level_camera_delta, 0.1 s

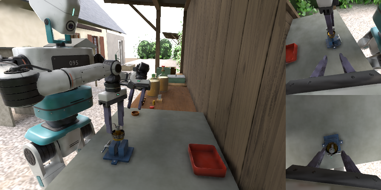R -123 326 612, 0 100 0, -50 0 -86, 68. L -49 306 803, -20 76 -61, -95 0 31, 52. Base. Camera 473, 0 28 96, 100 0 0

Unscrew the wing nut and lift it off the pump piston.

R469495488500514500500 L500500500 B500500500
